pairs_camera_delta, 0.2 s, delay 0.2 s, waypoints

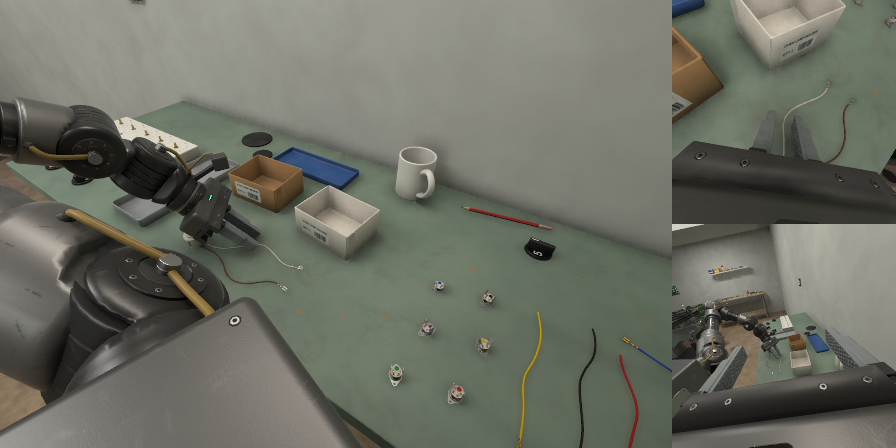R 259 -118 196, -76 -37 53, 65 -53 55, 110. L -159 26 611, 67 54 52, 6 65 -75, 23. Camera 1287, 0 -76 -65

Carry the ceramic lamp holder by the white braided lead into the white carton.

R: position x=+0 y=+0 z=+0 | L: position x=+0 y=+4 z=+4 rotation rx=+0.0 ry=+0.0 rz=-0.3
